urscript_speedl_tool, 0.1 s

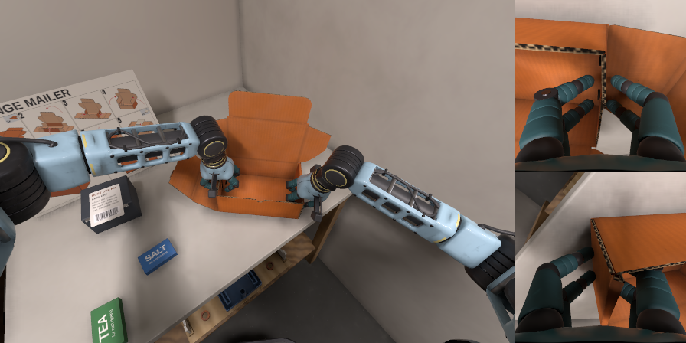R 118 533 372, -25 92 30, -96 -27 3, 7, tips 18 -14 129, 19 9 127, -19 10 126, -19 -14 129. L -102 509 409, 0 97 23, -100 0 3, 19, tips 18 20 130, 19 -15 129, -19 -16 129, -19 17 129. Base. Head -6 48. Camera 566, 0 75 67, 100 0 0

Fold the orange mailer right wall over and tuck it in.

speedl(in_tool([0.000, 0.000, 0.000, 0.00, 0.00, 0.00]), a=5) # right
rq_move(242) # right
set_thumb([0.000, 0.000, 0.000]) # right
set_index([0.000, 0.002, 0.010]) # right
set_middle([0.000, 0.000, 0.000]) # right
set_ring([0.000, 0.000, 0.000]) # right
speedl(in_tool([-0.042, -0.012, -0.178, 0.06, -0.06, -0.02]), a=5) # left
rq_move(209) # left
set_thumb([0.000, -0.048, 0.001]) # left
set_index([0.000, 0.051, 0.008]) # left
set_middle([0.000, 0.054, 0.001]) # left
set_ring([0.000, -0.051, 0.007]) # left
set_base([0.000, 0.000, 0.00])
set_head([0.00, 0.00])
